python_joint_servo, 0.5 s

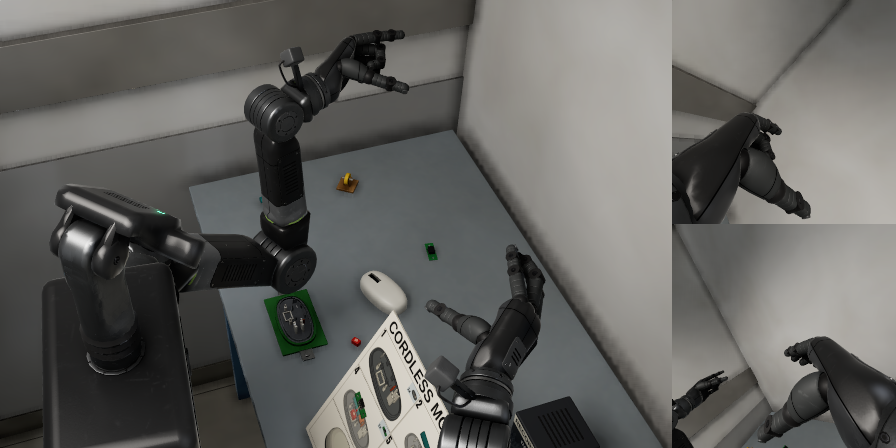R joints 64 42 -32 118 -100 38 -112, 440 -35 507, -5 98 -20, 90 14 42, 96, tips 15 -12 123, 21 106 124, 4 106 125, -13 107 122, -28 104 102. L joints 50 19 21 130 5 -87 77, 482 418 517, 97 -22 -5, -23 -96 -17, 71, tips 15 12 123, 15 -104 124, 6 -44 75, -10 -40 68, -22 -38 61. Torso joints 305. Base. Camera 114 -647 1300, 17 68 -72, 97 -24 0
right.servo_j([1.118, 0.729, -0.550, 2.063, -1.743, 0.669, -1.949])
right.gripper.move(0.096)
right.move_thumb(0.015, -0.012, 0.123)
right.move_index(0.021, 0.106, 0.124)
right.move_middle(0.004, 0.106, 0.125)
right.move_ring(-0.013, 0.107, 0.122)
right.move_little(-0.028, 0.104, 0.102)
left.servo_j([0.867, 0.339, 0.369, 2.262, 0.086, -1.518, 1.339])
left.gripper.move(0.071)
left.move_thumb(0.015, 0.012, 0.123)
left.move_index(0.015, -0.104, 0.124)
left.move_middle(0.006, -0.044, 0.075)
left.move_ring(-0.010, -0.040, 0.068)
left.move_little(-0.022, -0.038, 0.061)
torso.move(0.305)
base.move(0.000, 0.000, 0.000)

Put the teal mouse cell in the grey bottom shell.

left.servo_j([0.730, 0.397, 0.522, 2.353, 0.150, -1.640, 1.266])
left.gripper.move(0.035)
left.move_thumb(0.015, -0.013, 0.124)
left.move_index(0.016, -0.078, 0.125)
left.move_middle(0.006, -0.043, 0.075)
left.move_ring(-0.010, -0.041, 0.066)
left.move_little(-0.021, -0.039, 0.060)
